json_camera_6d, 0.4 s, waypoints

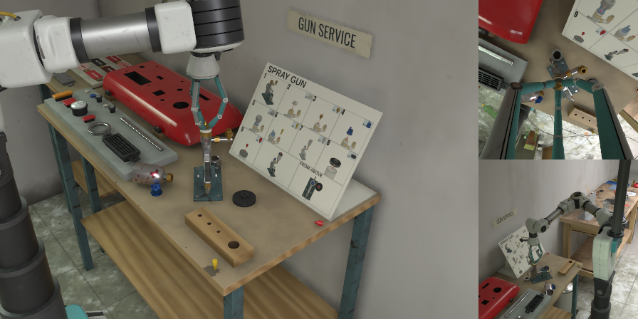R -93 -97 1345, 0 84 54, 60 43 -67, 11, tips 0 -12 199, 11 7 199, -10 5 199. Base. Camera 814, 0 -84 -54
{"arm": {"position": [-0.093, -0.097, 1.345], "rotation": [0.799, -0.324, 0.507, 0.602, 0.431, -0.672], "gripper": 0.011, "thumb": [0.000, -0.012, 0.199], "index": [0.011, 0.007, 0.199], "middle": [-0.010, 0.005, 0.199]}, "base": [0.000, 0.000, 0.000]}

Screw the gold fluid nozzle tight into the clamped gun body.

{"arm": {"position": [-0.094, -0.096, 1.347], "rotation": [0.777, -0.337, 0.531, 0.629, 0.420, -0.654], "gripper": 0.014, "thumb": [0.000, -0.013, 0.199], "index": [0.014, 0.007, 0.199], "middle": [-0.011, 0.007, 0.199]}, "base": [0.000, 0.000, 0.000]}
